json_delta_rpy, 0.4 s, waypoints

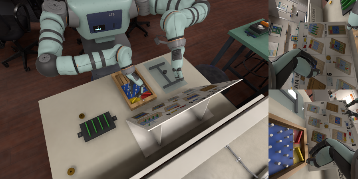R 539 26 77, 27 -29 -92, 74 68 0, 13, tips 12 27 105, 18 52 105, 3 52 105. L 601 196 224, 22 41 -88, -88 48 0, 14, tips 12 -26 105, 18 -52 105, 4 -52 105. Base. Camera 868 -126 653, -51 23 -83, 35 93 4

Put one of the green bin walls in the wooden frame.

{"right": {"position": {"x": 25.9, "y": -70.3, "z": 8.8}, "rotation": {"roll": 3.1, "pitch": 3.9, "yaw": 23.1}, "thumb": {"thumb_x": 0.0, "thumb_y": -0.2, "thumb_z": 0.0}, "index": {"index_x": 0.0, "index_y": -0.4, "index_z": 0.1}, "middle": {"middle_x": 0.0, "middle_y": 0.2, "middle_z": 0.0}}, "left": {"position": {"x": 0.2, "y": -1.3, "z": 0.0}, "rotation": {"roll": 0.1, "pitch": 0.0, "yaw": 0.0}, "grip": 0.16, "thumb": {"thumb_x": -0.1, "thumb_y": -0.1, "thumb_z": 0.0}, "index": {"index_x": 0.0, "index_y": -0.1, "index_z": 0.0}, "middle": {"middle_x": 0.0, "middle_y": -0.2, "middle_z": 0.1}}, "base": {"forward": 0.0, "left": 0.1, "turn_left": 0.0}}
